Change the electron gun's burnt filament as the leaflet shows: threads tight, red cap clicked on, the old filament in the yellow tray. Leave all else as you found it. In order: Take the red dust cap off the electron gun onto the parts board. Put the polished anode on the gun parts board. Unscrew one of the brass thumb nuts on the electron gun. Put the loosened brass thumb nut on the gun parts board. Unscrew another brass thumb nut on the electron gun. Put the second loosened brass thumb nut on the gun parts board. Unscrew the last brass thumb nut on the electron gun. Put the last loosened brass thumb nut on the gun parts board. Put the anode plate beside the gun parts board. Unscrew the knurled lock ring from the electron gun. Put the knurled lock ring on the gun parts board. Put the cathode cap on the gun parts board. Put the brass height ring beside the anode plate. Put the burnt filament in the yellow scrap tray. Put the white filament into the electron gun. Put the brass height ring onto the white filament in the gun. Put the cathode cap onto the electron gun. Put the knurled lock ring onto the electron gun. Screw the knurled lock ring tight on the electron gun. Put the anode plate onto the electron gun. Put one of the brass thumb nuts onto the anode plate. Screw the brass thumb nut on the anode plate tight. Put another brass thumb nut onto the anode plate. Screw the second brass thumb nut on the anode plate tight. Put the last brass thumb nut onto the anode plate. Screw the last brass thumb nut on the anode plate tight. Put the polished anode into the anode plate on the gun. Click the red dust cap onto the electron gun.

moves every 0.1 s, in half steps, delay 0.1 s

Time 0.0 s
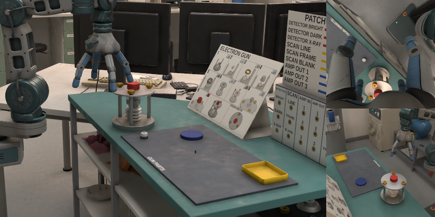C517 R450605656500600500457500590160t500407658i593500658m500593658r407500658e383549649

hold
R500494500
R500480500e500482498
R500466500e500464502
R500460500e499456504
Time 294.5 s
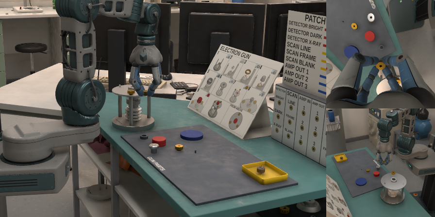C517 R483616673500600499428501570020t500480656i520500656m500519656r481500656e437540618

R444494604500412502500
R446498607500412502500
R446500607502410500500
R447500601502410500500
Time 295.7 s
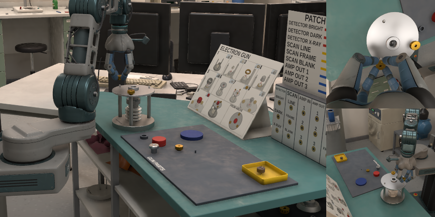C517 R459615718500600500429500430020t500480656i520500656m500519656r481500656e440546649

R502510500t500508497i487500494m499484492
R502518500
R502520500
R502516500
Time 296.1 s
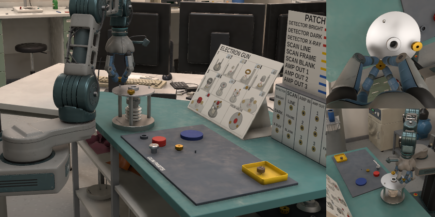C517 R459617718500600500428500430020t500480656i520500656m500519656r481500656e440546649

R500512500
R500510498
R500510498
R500510500
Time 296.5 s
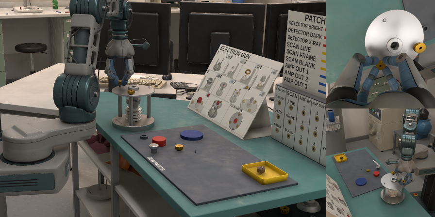C517 R459620718500600500428500430020t500480656i520500656m500519656r481500656e440546649

R502510500
R502504500
hold
hold
R502498500500522500500m499484491
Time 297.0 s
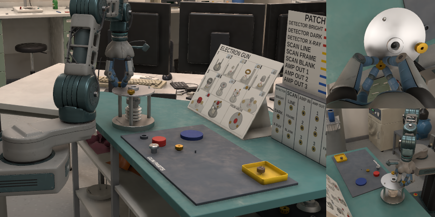C517 R459621718500600500429500430020t500481656i520500656m500520656r481500656e440546649

R502498500500548500500
R502500500500578498500e487494504
R502500500500602498500
R502498500500614500500
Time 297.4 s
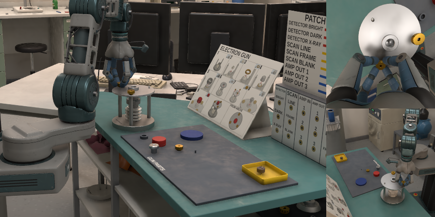C517 R459621718500600500410500456020t500481656i520500656m500520656r481500656e439545650

R502498500502616500500
R502500500500616500500
R502498500500614500500
R502498500500614500500
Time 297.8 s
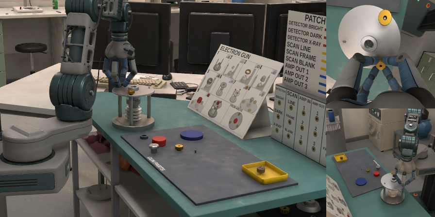C517 R459621718500600500407500537020t500480656i520500656m500520656r481500656e437544650

R502498500500614500500
R502500500500614500500
R502500500500614500500
R502498500500614500500e478498511
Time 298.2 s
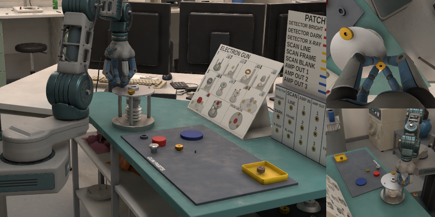C517 R459622718500600500464500593020t500480656i520500656m500519656r481500656e434544651

R502498502500614500500
R502498502500614500500
R502498502500614500500
R502498502500614498500
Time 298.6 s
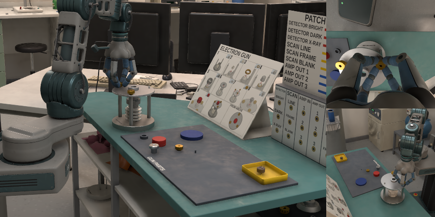C517 R459622718500600500545500589020t500480656i520500656m500519656r481500656e431544653

R502498502500614498500
R502498502500614498500
R502500502502614500500
R502498502502614500500
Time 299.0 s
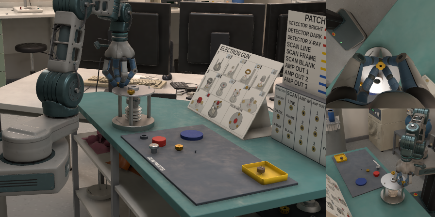C517 R459622718500600499596500527020t500480657i520500656m500519656r481500656e427544655

R502498502500614500500
R502500502500614498500
R502498502500614498500
R502498502500616498500
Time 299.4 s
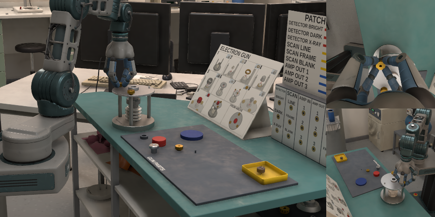C517 R459622718500600500584500446020t500480656i520500656m500519656r481500656e424544656

R502500502500608500500
R502498502500568500500
hold
R502498502500504498500
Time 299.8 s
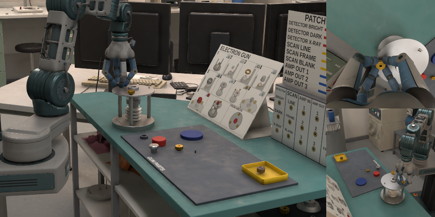C517 R459622718499600500529500404020t500480656i520500656m500519656r481500656e422544658

hold
Rt500508496i487499494m499484492r514499493
Ri487499494m499484492r514499493
Rt500504498i494499497m499492496r507499497
R504500503500498500500t500500501i501500500m500500499r500500499
R504500503500486500500t500498500i502500500m500502500r498500500
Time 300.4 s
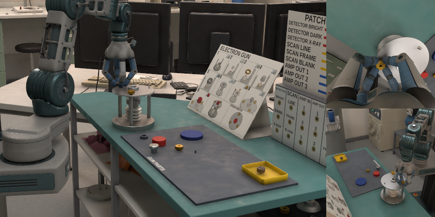C517 R459622718500600500527500404020t500480656i520500656m500520656r480500656e422544658

R502500500500466500500t500496500i504500500m500504500r496500500
R502500500500438500500t500495500i504500500r497500500
R500498500500408500500m500503500
R500498500500392500500i503500500
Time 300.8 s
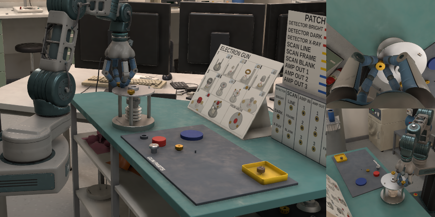C517 R459622718500600500549500413028t500477657i523500656m500523656r476500656e423544657

R500500500500386500500t500499500
R500500500500386502500t500499500r499500500
R500500500500386502500t500498500i501500501m500502501r498500501
R500498500500386502500i502500501r497500501
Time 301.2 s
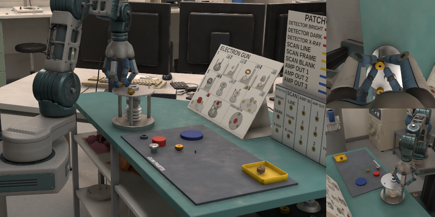C517 R459622718500600500597500475032t500474657i526500656m500525656r475500656e426544656

R500498498500386500500m500502501
R500500498500386500500m500502501e509500493
R500500500500386500500
R500500502500386500500
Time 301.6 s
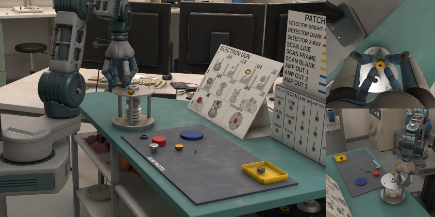C517 R459621718500600500583500555035t500473657i527500657m500527657r473500657e429544654

R500500500500386500500
R500500498500386502500
R500498500500386502500
R500498500500386500500
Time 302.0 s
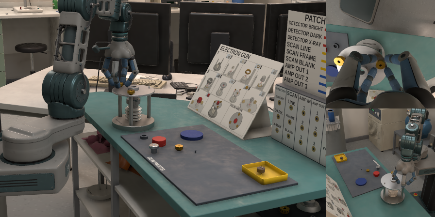C517 R459621718500600500515500599036t500473657i528500657m500528658r473500657e432544652

R500500500500386500500
R500500500500386500500
R500500500500388500500
R500498498500388500500
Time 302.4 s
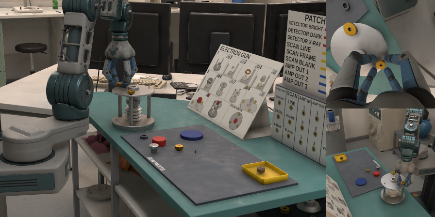C517 R459621718500600500436500577036t500473657i528500657m500528658r473500657e435544651

R500498498500386500500
R500500500500386500500
R500500500500386500500
R500500500500386500500
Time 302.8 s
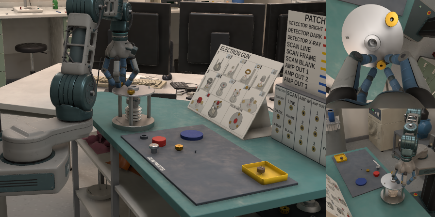C517 R459621718500600500400500505036t500473657i528500657m500528658r473500657e438545650

R500498500502386500500
R500500500502412500500
R500500498500456500500
R500500500500488500500
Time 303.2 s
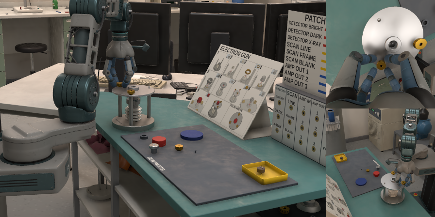C517 R459621718500600500425500434036t500473657i528500657m500528658r473500657e440546649

hold
hold
Rt500505500i494500500m500494500r505500500
R500500500500502500500t500511500i488500500m500488500r511500500
R500500500500506500500i489500500m500489500
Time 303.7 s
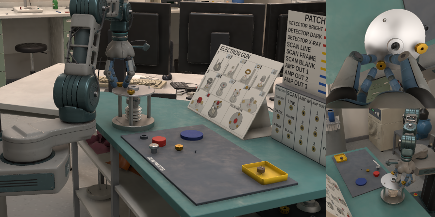C517 R459621718500600500428500430035t500473657i527500657m500527658r473500657e440546649

R500500500500512500500t500501499i496500498m500495497r504500498
R500500500500524500500t500502497i491500494m500489493r508500495
R500500500500538500500t500507494i485500490m500483489r515500490
R500500500500568500500
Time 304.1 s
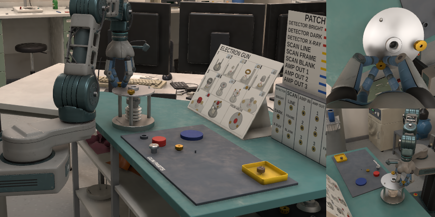C517 R459621718500600500422500438024t500479656i521500657m500522658r479500657e440546649

R500498500500598500500t500506497m500484492
R500496502500612500500r513500493e483494507
R500496502500614500500
R500496502500614498500
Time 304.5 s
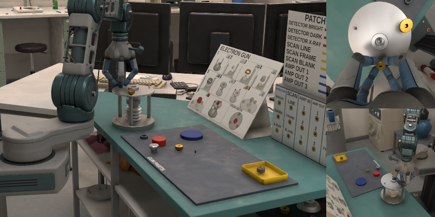C517 R459622718500600500400500496021t500481655i520500656m500521656r480500656e438545650

R502496502500614498500m500485493
R502496502500614500500
R502496502500614500500
R502496502500614500500
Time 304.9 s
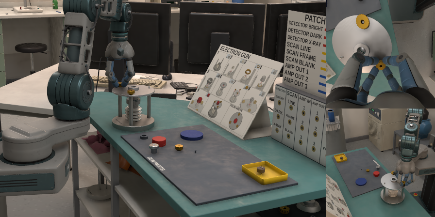C517 R459622718500600500430500571021t500480655i520500656m500521656r480500656e435544651

R502496502500614500500
R502498502500614500500
R502496502500616498500
R502496502500616498500
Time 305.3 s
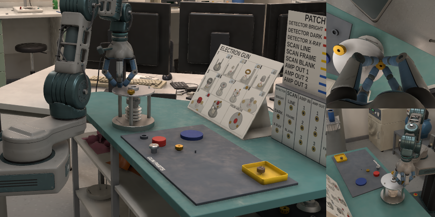C517 R459622718500600500505501600021t500480655i520500656m500520656r480500656e433544653

R502496502502614500500
R502496502502614500500
R502496500500614500500m500487494
R502496502500614498500
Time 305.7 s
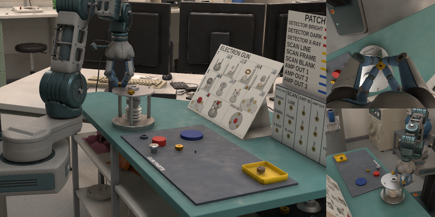C517 R459622718500600500578500563021t500480655i520500656m500520656r480500656e429544654

R502496502500614498500
R502496500500614500500
R502498500500614500500i487499494r514499493
R502496500500614498500i487499494m500487493r514499493
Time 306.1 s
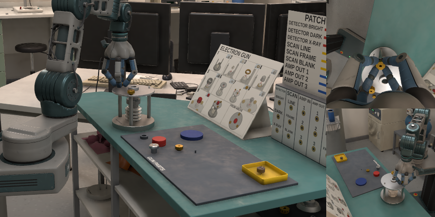C517 R459622718500600500599500485021t500480655i519500656m500520656r480500656e426544655

R502496500500614498500i487499494r514499493
R502496500500614500500i487498494r514498493
R502496500500608500500i487498494r514498493
R502496500500568498500i487498494r514498493
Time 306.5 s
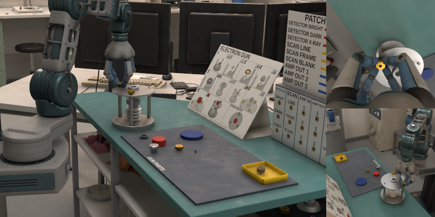C517 R459622718499600500555500417021t500480655i519500656m500520656r480500656e423544657

R502496500500526498500i488498494r514498493
Ri488498493r514498492
Ri488498493r515498492
Ri488498493r515498492
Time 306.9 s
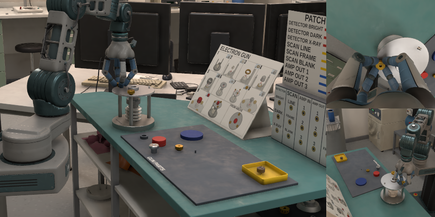C517 R459622718500600500527500404021t500480655i519500655m500520656r480500656e422544658

Rt500503499i494499497m500493497r508499497
Rt500499500i500500501m500500501r500500501
R502496500500486500500t500498500i502500500m500502500r498500500
R500498500500466500500t500496500i504500500m500504500r496500500
R500500500500438500500m500503499e502500498
R500500500500410500500t500498500
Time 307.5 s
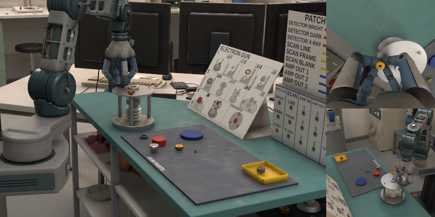C517 R459621718500600500543500410027t500477655i522500656m500523657r476500657e423544657

R500500500500392500500
R500500498500386500500t500498501i503500501m500503500r499500500
R500500500500386502500t500497501i504500501r498500500
R500500500500386502500t500497502m500503501r497500501
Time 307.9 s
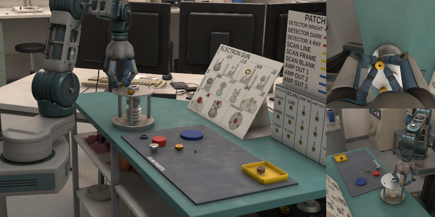C517 R459621718501600500594500465032t500475656i525500656m500526657r475500657e424544656

R500500500500386500500t500497501i503500501
R500500498500386500500
R500500500500386500500
R500500500500386502500
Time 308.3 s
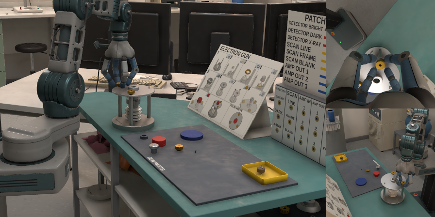C517 R459621718500600500589500546037t500472657i528500657m500528657r472500657e428544654

R500500500500386500500
R500498498500386500500
R500498500500386500500
R500500500500386500500
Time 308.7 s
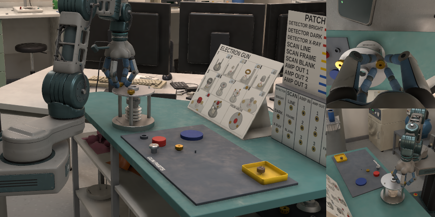C517 R459621718500600500525500597037t500472657i528500657m500528657r472500657e432544653

R500500500500388500500
R500500500500388500500
R500500498500386500500
R500500498500386500500
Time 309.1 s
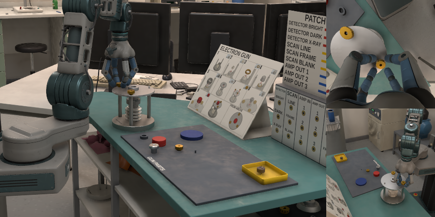C517 R459621718500600500445500584037t500472657i528500657m500528657r472500657e435544651

R500500500500386500500
R500500500500386500500
R500500500500386500500
R500498500500386500500
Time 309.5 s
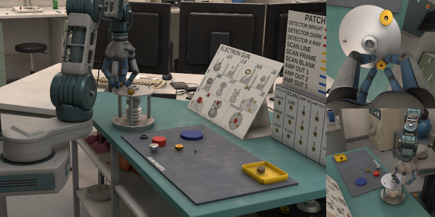C517 R459621718500600500401500516037t500472657i528500657m500528657r472500657e438545650

R500500500500386500500
R500500500500386500500
R500500498500412500500
R500500498500456500500
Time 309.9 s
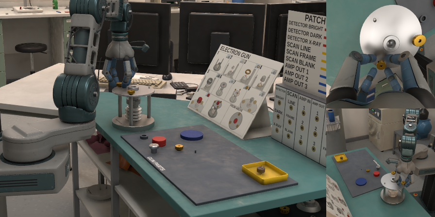C517 R459621718500600499421500439037t500472657i528500657m500528657r472500657e440546650

R500498500
hold
hold
Rt500505500i495500500m500494500r506500500
R500500500502502500500t500511500i489500500m500488500r512500500
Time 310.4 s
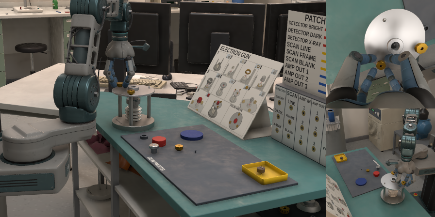C517 R459621718500600500428500430037t500472657i528500657m500528657r472500657e440546650

R500500500502506500500t500511500i489500500
R500500498500512500500t500502499i496500498m500496498r504500498e491496503
R502500500500524500500t500502497i493500495m500492494r507500495
R500502500500538500500t500506495i487500492m500485491r515500491
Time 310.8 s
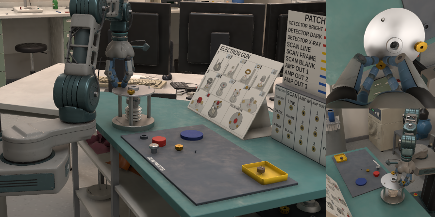C517 R459621718500600500425500434022t500480658i521500658m500522659r479500659e440546649

R502500500500568500500t500508495i484500492m500483491r516500491
R500498500500598500500t500507497
R500498500500612500500
R500496500500614500500
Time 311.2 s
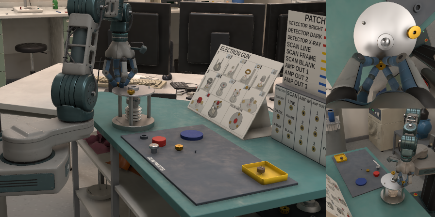C517 R459622718500600500403500475020t500481655i520500656m500521656r481500656e438545650

R500498500500614500500
R500498502500614500500
R500496502500614500500
R502498502500614500500
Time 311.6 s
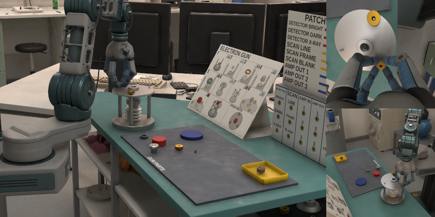C517 R459622718500600500416500555020t500481655i520500656m500520656r481500656e436544651

R502498502500614500500
R502498502500614500500
R502498502500614500500
R502498502500614500500
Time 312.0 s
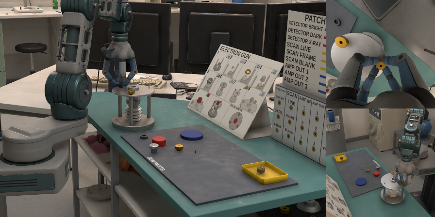C517 R459622718500600500484500599020t500481655i520500656m500520656r481500656e433544652

R502498502500614500500
R502498502500616500500
R502498502500616498500
R502498502500614498500
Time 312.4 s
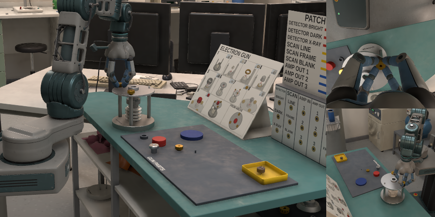C517 R459622718499600500563501578020t500481656i520500656m500520656r481500656e431544653

R502498502500614500500
R504498503500614500500
R504498503500614498500e478500511
R504498503500614498500
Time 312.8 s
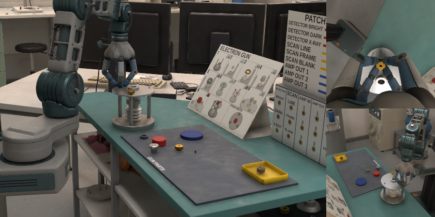C517 R459622718499600499600501506020t500481656i519500656m500520656r481500656e427544655

R504498503500614498500
R504498501500614498500
R502498500502616498500
R502498500502608500500
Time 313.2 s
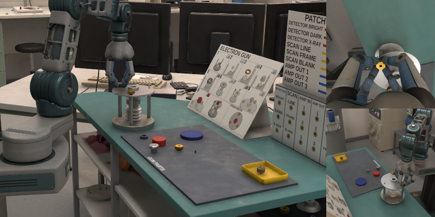C517 R459622718500600499572500430020t500481656i519500656m500520656r480500656e423544657

R502496500500568500500
hold
R502498500
R502498500500500500500
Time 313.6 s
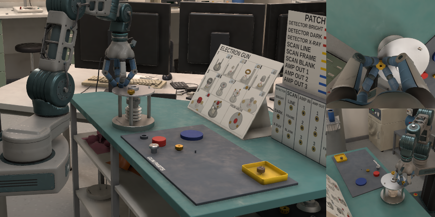C517 R459622718500600500528500404020t500481655i519500656m500520656r480500656e422544658

hold
hold
Rt500503499i493500497m500492497r508500497
R502498500500494498500t500501500i501500500m500501500r501500500
R502498500500476500500t500498500i502500500m500502500r498500500
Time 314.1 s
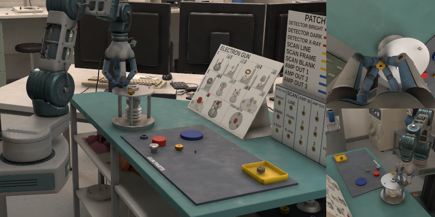C517 R459622718500600500527500404020t500481656i519500656m500520656r480500656e422544658

R502498500500454500500t500496500i504500500m500504500r496500500
R502498500500424500500t500496500
R500500498500400500500i503500500r498500499
R500500498500388500500t500499500
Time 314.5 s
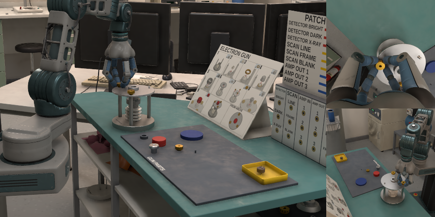C517 R459621718500600500556500417028t500477656i523500656m500524657r476500657e423544657

R502500500500386500500
R500500500500386502500t500498501i502500501m500502500r498500501
R500500500500386502500t500497501i503500501r497500501
R500500500500386500500t500497501i503500501m500503500
